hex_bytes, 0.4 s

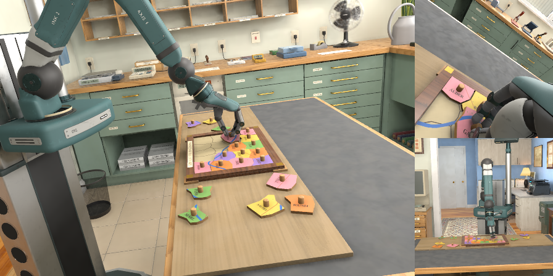R 28 326 942, 1 99 11, 99 0 -11, 5, tips 15 37 125, 24 57 125, 6 58 125. Camera 377, -4 34 94, 99 12 0

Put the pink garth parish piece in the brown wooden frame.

8258068768057FE7E2FC1800800800800800800800800800
